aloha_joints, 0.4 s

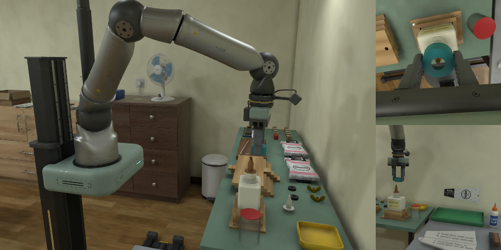R joints 41 40 54 91 -35 67 -153, 587 -43 224, 0 0 -100, -10 -99 0, 42. Torso joints 513. Camera 577 -810 466, -24 94 -23, 97 25 0
[0.710, 0.701, 0.948, 1.592, -0.607, 1.168, -2.666, 0.38, 0.513]

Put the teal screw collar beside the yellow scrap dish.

[0.537, 0.872, 0.787, 1.319, -0.617, 1.196, -2.389, 0.29, 0.513]
